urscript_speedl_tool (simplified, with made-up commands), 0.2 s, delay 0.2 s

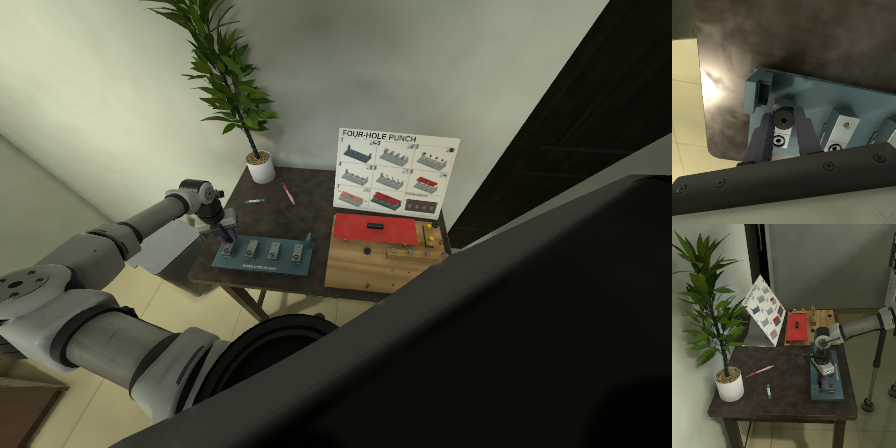R -367 646 424, 0 100 0, 95 0 31, 25. Camera 702, 0 80 60, 100 0 0

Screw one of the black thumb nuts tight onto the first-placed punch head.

speedl(in_tool([0.000, 0.000, -0.005, 0.00, 0.00, 0.02]), a=5)
rq_move(162)
